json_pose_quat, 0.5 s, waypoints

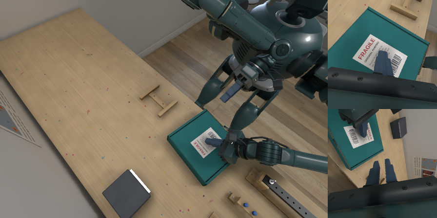R 373 21 220, 76 -10 -65, 64 -8 76, 14. L 465 78 70, 16 -69 -70, -98 -21 0, 0. Base. Camera 761 78 710, -37 -31 -88, -71 70 5
{"right": {"position": [0.373, 0.021, 0.220], "rotation": [0.318, 0.682, 0.598, 0.276], "gripper": 0.014}, "left": {"position": [0.465, 0.078, 0.070], "rotation": [0.239, 0.719, -0.579, 0.301], "gripper": 0.000}, "base": [0.000, 0.000, 0.000]}

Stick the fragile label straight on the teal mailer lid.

{"right": {"rotation": [0.315, 0.680, 0.601, 0.278]}, "left": {"position": [0.445, 0.082, 0.072], "rotation": [0.240, 0.719, -0.579, 0.301]}}
